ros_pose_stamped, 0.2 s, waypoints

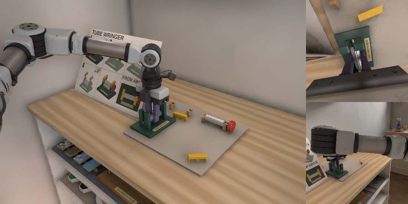R 740 -76 44, 0 0 -100, -13 -99 0, 21. Base. Camera 114 -529 520, 72 51 -47, 57 -82 -3
pose: {position: {x: 0.7405, y: -0.0759, z: 0.0442}, orientation: {x: -0.998, y: 0.064, z: 0.002, w: 0.001}}
gripper: {position: 0.0207}
base: {forward: 0.0000, left: 0.0000, turn_left: 0.000}

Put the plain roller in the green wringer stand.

pose: {position: {x: 0.7404, y: -0.0757, z: 0.0445}, orientation: {x: -0.998, y: 0.064, z: 0.002, w: 0.001}}
gripper: {position: 0.0367}
base: {forward: -0.0002, left: 0.0001, turn_left: 0.000}
